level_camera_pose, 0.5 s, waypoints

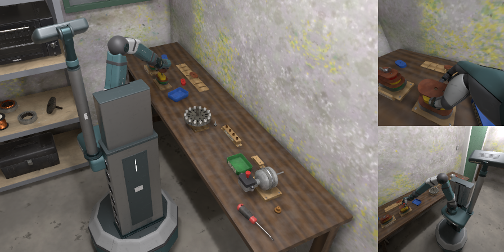R -167 1117 1971, -27 80 53, 90 2 44, 30, tips 15 15 124, 15 75 125, 6 45 63. Base. Camera 2035, 0 63 78, 100 0 0
R458779743473580553590502544030t500500500i500500500m500500500 B500500500

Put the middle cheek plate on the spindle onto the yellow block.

R458781743473580553590502543015t501516498i502485497
